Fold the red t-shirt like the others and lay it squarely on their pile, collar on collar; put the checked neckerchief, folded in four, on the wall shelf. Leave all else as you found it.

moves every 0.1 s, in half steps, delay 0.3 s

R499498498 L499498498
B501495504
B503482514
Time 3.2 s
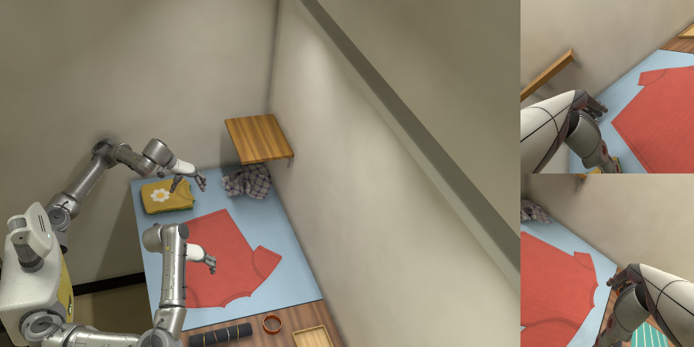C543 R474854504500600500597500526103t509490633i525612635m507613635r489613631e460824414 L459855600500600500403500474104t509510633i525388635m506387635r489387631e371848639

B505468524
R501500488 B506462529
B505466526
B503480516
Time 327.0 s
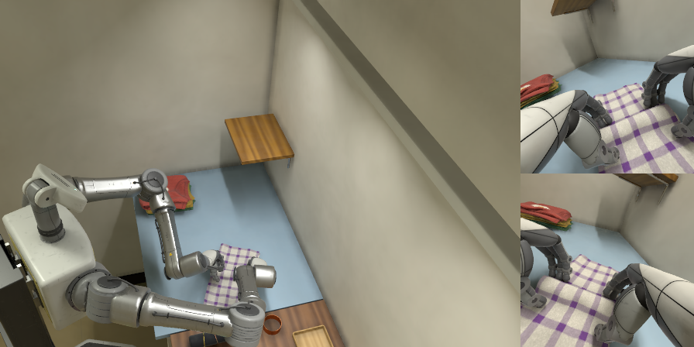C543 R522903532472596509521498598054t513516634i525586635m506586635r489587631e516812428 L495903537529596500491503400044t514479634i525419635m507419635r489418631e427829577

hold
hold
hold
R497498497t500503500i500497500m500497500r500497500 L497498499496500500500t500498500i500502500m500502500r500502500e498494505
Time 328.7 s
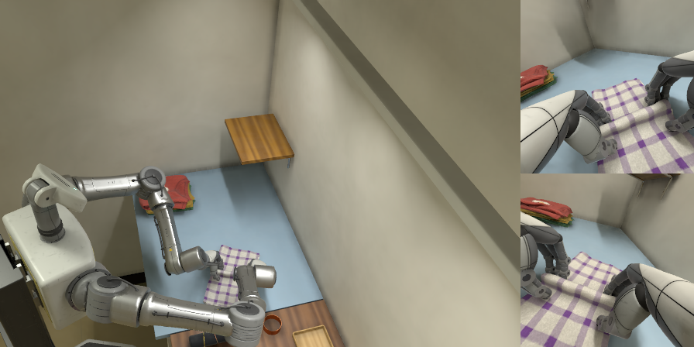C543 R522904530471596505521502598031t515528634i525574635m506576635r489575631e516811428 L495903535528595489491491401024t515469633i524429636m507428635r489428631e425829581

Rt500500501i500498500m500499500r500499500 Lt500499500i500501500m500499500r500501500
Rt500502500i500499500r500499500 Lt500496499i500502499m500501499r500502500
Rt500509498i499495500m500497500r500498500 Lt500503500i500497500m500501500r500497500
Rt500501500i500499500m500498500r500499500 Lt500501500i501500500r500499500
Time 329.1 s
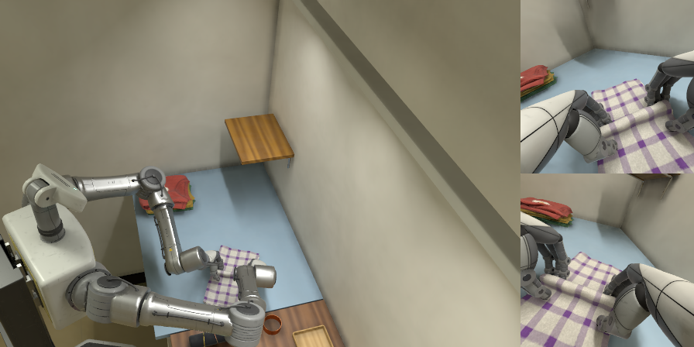C543 R522904530471596505521502598027t515530634i525573635m506574635r489572631e516811428 L495903535528595489491491401020t516467634i524432635m507429635r489432631e425829581

Rt500499500m501500500r500498500 Lt499503501i500498501m500498501r500501500
Rt500504500i500498500m500498500r500497500 Lt500495499i500503499m500500499r500503500
Rt500498500i500500501m500499500r500499500 Lt500500501i500501500m500501500r500501500
Rt500501500i500499500r500499500 Lt500498500i500501500m500501500r500501500
Rt500507498i500495498m500497499r500497500 Lt500492498i499504499m500502500r500502500
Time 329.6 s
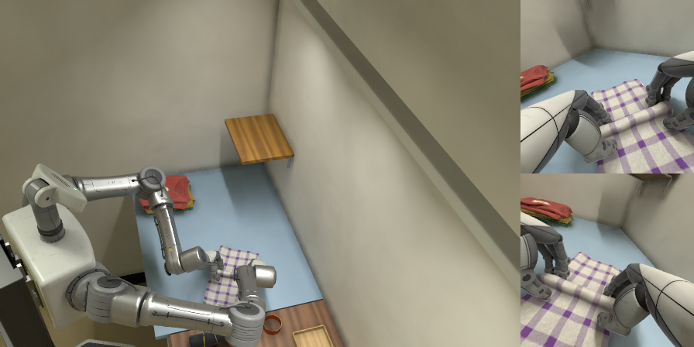C543 R522904530471596505521502598023t516532634i525571635m507572635r489571631e516811428 L495903535528595489491491401021t516468634i525431635m507430635r489431631e425829581

Rt500499501i500497500m500499501r500499500 Lt500499500i500500501m500501500r500501500
Ri500500501m500499501r500499500 Lt500500501i500501501m500504501
Rt500502500i500499500m500499500r500498500 L496498500t500499500i500501500m500501500r500502500
Rt500499500i500499500m500498500r499500500 Lt501487496i499508497m500504498r500504500
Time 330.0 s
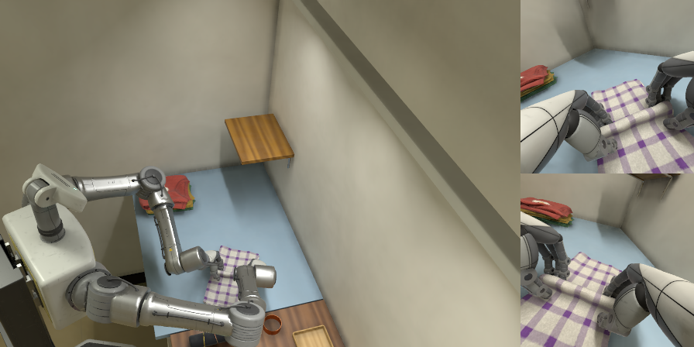C543 R522904530471596505521502598019t516535633i525569635m507571635r489568631e516811428 L495903535528595489491491401017t516465634i525433635m507430635r489434632e425829581

Rt500503499i500497499m500498499r500498500 Lt500501500i500501500m500501500r499500500
Rt500508498i500495499m500497499r500497500 Lt499503502i501499501r500501500
R497498499t500501501i500499500m500498500r500498500 Lt499507502i501497501
Rt500501500i500500501m500499500r500498500 Lt500492498i500504499m500502499r500504500
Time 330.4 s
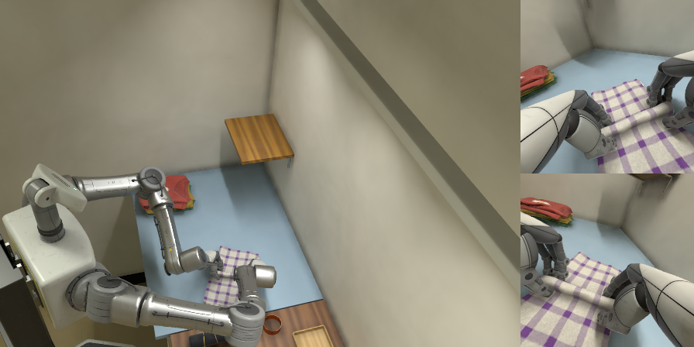C543 R522904530471596505521502598016t516535634i525567635m507568635r489566631e516811428 L494903535528595489491491401005t517457632i524438634m507434634r489437632e425829581

Rt500509497i499495498m500496499r500497500 Lt502480493i498511496m500506497r500504500
Rt502521492i498487496m500493498r500496500 Lt500499500i500502500m500503500r500501500
Rt503527488i498484494m500491497 Lt499502501m500499501r500501500
Rt502523489 Lt500491497i499506498m500502499r500501500
